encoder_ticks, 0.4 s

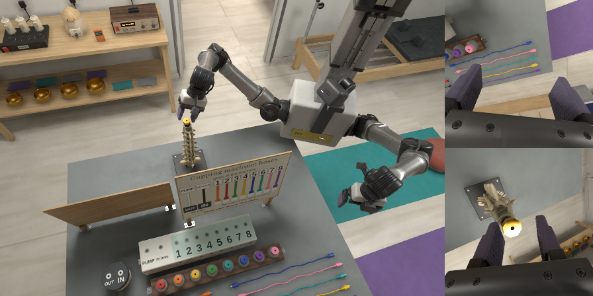R joints 23 124 4 97 -72 93 -20, 341 -577 407, 36 -28 -89, 33 -86 40, 46. L joints 128 12 -100 56 -57 109 -133, 560 80 393, 0 0 -100, 0 100 0, 94. Torso joints 336. Base. Camera 1002 -340 1258, -54 -7 -84, -20 98 5
2313,3458,2089,3146,1229,3104,1820,46,3509,2184,915,2690,1395,3293,535,94,336,0,0,2048

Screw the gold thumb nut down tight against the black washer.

2207,3480,2133,3034,1335,3214,1533,46,3509,2185,916,2691,1395,3293,536,94,336,0,0,2048
